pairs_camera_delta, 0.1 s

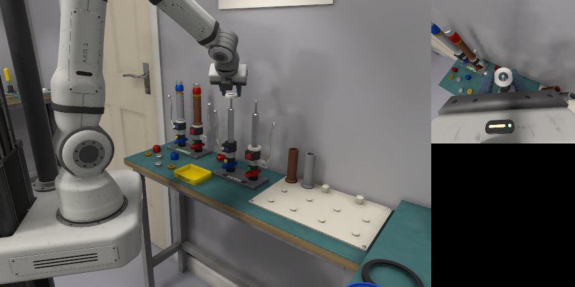R 52 -170 1045, 14 40 90, 98 7 -19, 39. Camera 499, 0 -94 -35

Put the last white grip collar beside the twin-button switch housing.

position x=+0 y=+26 z=+11 grip=-9
